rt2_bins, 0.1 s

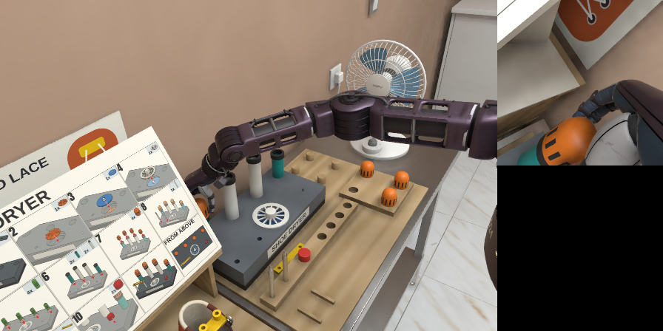R 705 -109 185, 0 3 -100, 100 9 0, 47, tips 13 8 105, 19 68 105, 5 68 105, -9 35 48, -18 34 44. Base. Camera 322 514 794, 30 -77 -57, -95 -31 -8

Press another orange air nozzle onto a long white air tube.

0 128 128 128 128 128 128 103 128 128 128 128 128 128 128 127 128 128 128 129 128 127 129 128 128 128
